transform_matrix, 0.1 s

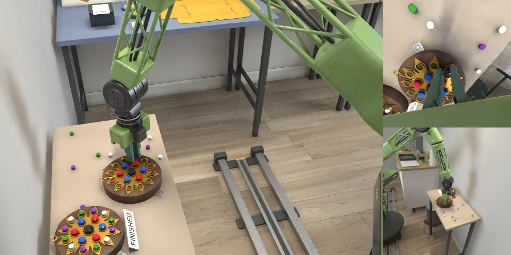R 819 -71 33, 0 0 -100, -28 -96 0, 16. Camera 370 680 839, 27 -73 -63, -94 -34 0
matrix: 0.960 -0.281 0.001 0.819 -0.281 -0.960 0.002 -0.071 0.000 -0.002 -1.000 0.033; gripper: 0.016

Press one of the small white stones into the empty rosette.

matrix: 0.961 -0.277 0.001 0.819 -0.277 -0.961 0.002 -0.072 0.000 -0.002 -1.000 0.042; gripper: 0.026
